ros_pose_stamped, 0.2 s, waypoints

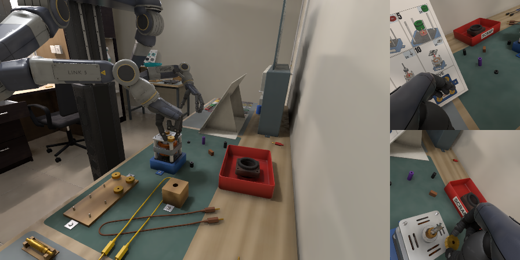R 453 -74 933, -1 0 -100, 65 76 0, 9, tips 13 30 124, 15 64 125, 7 44 66, -10 41 59, -21 41 53. L 242 306 903, 1 -42 -91, -100 -2 0, 95, tips 15 8 124, 21 -101 126, 4 -102 125, -13 -102 121, -28 -100 105. Base. Camera 855 -502 1202, -53 75 -39, 81 58 2
right_pose: {position: {x: 0.4527, y: -0.0742, z: 0.9333}, orientation: {x: -0.346, y: -0.938, z: 0.000, w: 0.003}}
right_gripper: {position: 0.0085}
right_thumb: {thumb_x: 0.0125, thumb_y: 0.0303, thumb_z: 0.1241}
right_index: {index_x: 0.0154, index_y: 0.0638, index_z: 0.1254}
right_middle: {middle_x: 0.0065, middle_y: 0.0437, middle_z: 0.0664}
right_ring: {ring_x: -0.0098, ring_y: 0.0412, ring_z: 0.0592}
right_little: {little_x: -0.0213, little_y: 0.0407, little_z: 0.0535}
left_pose: {position: {x: 0.2415, y: 0.3057, z: 0.9033}, orientation: {x: 0.697, y: -0.684, z: 0.157, w: 0.151}}
left_gripper: {position: 0.0951}
left_thumb: {thumb_x: 0.0151, thumb_y: 0.0083, thumb_z: 0.1242}
left_index: {index_x: 0.0206, index_y: -0.1015, index_z: 0.1255}
left_middle: {middle_x: 0.0035, middle_y: -0.1022, middle_z: 0.1252}
left_ring: {ring_x: -0.0130, ring_y: -0.1022, ring_z: 0.1215}
left_little: {little_x: -0.0278, little_y: -0.1000, little_z: 0.1047}
base: {forward: 0.0000, left: 0.0000, turn_left: 0.000}

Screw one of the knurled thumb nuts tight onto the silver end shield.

right_pose: {position: {x: 0.4539, y: -0.0740, z: 0.9337}, orientation: {x: -0.523, y: -0.853, z: 0.000, w: 0.002}}
right_gripper: {position: 0.0000}
right_thumb: {thumb_x: 0.0175, thumb_y: 0.0413, thumb_z: 0.1211}
right_index: {index_x: 0.0165, index_y: 0.0533, index_z: 0.1224}
right_middle: {middle_x: 0.0065, middle_y: 0.0437, middle_z: 0.0644}
right_ring: {ring_x: -0.0098, ring_y: 0.0420, ring_z: 0.0571}
right_little: {little_x: -0.0213, little_y: 0.0416, little_z: 0.0517}
left_pose: {position: {x: 0.2419, y: 0.3060, z: 0.9031}, orientation: {x: 0.697, y: -0.684, z: 0.157, w: 0.150}}
left_thumb: {thumb_x: 0.0151, thumb_y: 0.0081, thumb_z: 0.1242}
left_middle: {middle_x: 0.0035, middle_y: -0.1024, middle_z: 0.1252}
left_ring: {ring_x: -0.0130, ring_y: -0.1024, ring_z: 0.1214}
left_little: {little_x: -0.0281, little_y: -0.1010, little_z: 0.1044}
base: {forward: -0.0001, left: -0.0002, turn_left: 0.000}
